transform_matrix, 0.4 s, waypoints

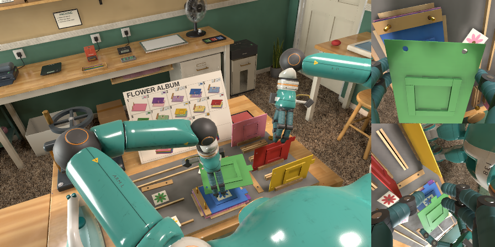R 364 -187 1090, -33 35 -88, -83 33 44, 22, tips 0 -20 146, 12 19 146, -12 19 146. L 385 24 994, 18 -19 -96, 95 -22 23, 111, tips 0 66 146, 12 -62 147, -12 -63 148. Base. Camera -157 262 1638, 78 -23 -59, -35 -93 -10
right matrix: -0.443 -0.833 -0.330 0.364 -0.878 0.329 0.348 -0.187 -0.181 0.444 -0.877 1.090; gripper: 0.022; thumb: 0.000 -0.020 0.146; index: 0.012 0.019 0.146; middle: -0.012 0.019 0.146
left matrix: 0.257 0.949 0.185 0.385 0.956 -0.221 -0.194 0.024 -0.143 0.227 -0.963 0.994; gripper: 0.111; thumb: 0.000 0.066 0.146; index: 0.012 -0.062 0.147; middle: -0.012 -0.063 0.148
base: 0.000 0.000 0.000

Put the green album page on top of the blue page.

right matrix: -0.245 -0.953 -0.177 0.343 -0.958 0.211 0.193 -0.228 -0.146 0.217 -0.965 1.077; middle: -0.012 0.018 0.146
left matrix: 0.056 0.998 0.041 0.375 0.998 -0.055 -0.035 0.033 -0.033 0.043 -0.999 0.965; gripper: 0.096; thumb: 0.000 0.057 0.148; index: 0.012 -0.055 0.148; middle: -0.012 -0.057 0.149
